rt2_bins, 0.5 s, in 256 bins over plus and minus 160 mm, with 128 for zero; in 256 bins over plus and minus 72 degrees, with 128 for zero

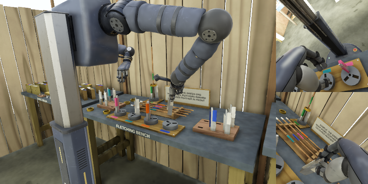R 390 -227 937, 20 29 -94, 85 43 32, 6, tips 15 37 124, 23 58 125, 6 57 125, -10 43 56, -22 41 51. L 369 158 1012, -2 0 -100, 95 31 -2, 22, tips 15 -28 124, 24 -65 125, 7 -65 125, -10 -41 66, -21 -40 59. Base. Camera -421 -744 1221, 70 67 -24, 68 -73 -6

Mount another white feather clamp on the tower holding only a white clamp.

0 96 175 113 135 122 139 255 128 128 128 128 128 128 128 128 128 128 128 128 128 128 128 135 236 93 128 126 113 195 128 128 128 128 128 128 128 128 128 128 128 128 128 129 129 128 128 128
